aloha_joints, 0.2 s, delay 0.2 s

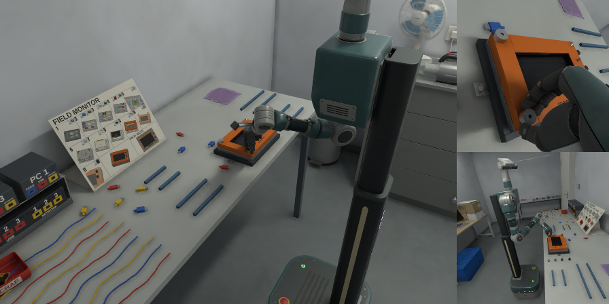R joints 2 8 -43 116 -32 -108 78, 383 -42 869, 1 0 -100, 70 -71 0, 16, tips 15 31 125, 25 61 126, 6 62 126, -10 43 55, -22 42 51. Torso joints 802. Base. Camera -196 1072 1715, 43 -70 -57, -86 -51 -2
[0.027, 0.136, -0.758, 2.026, -0.562, -1.881, 1.360, 0.17, 0.015, 0.031, 0.125, 0.025, 0.061, 0.126, 0.006, 0.062, 0.126, -0.010, 0.043, 0.055, -0.022, 0.042, 0.051, 0.802, 0.000, 0.000, 0.000]

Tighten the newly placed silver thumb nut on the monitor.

[0.091, 0.538, -0.834, 2.192, -0.066, -1.395, 0.877, 0.28, 0.015, 0.026, 0.125, 0.024, 0.068, 0.126, 0.006, 0.068, 0.126, -0.010, 0.042, 0.060, -0.021, 0.040, 0.054, 0.802, 0.000, 0.000, 0.000]
